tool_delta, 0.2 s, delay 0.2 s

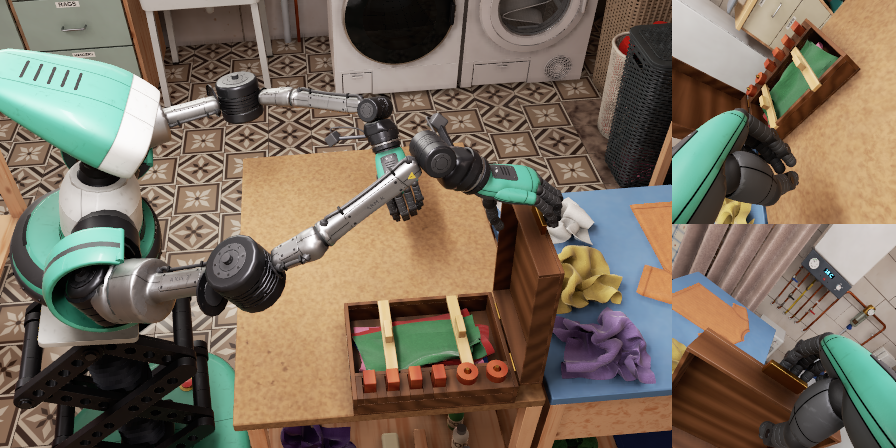R 268 800 826, 29 96 2, 95 -29 7, 60, tips 15 9 124, 21 84 126, 4 84 125, -12 85 121, -28 87 109. L 91 1030 1088, 25 97 -3, -11 6 99, 4, tips 15 -38 125, 21 -56 125, 4 -56 125, -12 -57 121, -27 -59 109. Base. Camera 1171, -3 70 72, 100 4 0

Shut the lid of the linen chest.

R500486491508500500499t500500500i500500500m500500500r500499500l500500500 L500500500500500500501t500500500i500500500m500500500r500500500l500500500 B500500500
